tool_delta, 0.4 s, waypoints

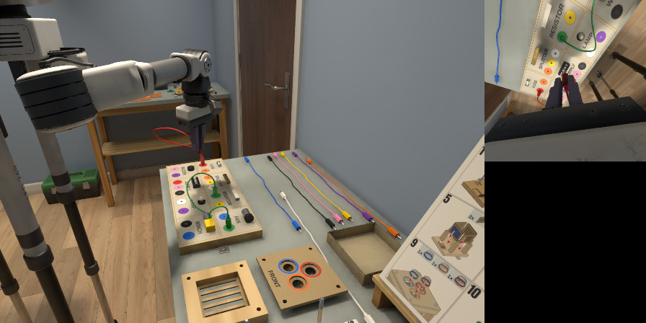R -134 318 790, -7 100 4, -56 0 -83, 12. Base. Camera 1285, -1 43 90, 100 3 0

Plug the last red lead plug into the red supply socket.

R432506563491456470488
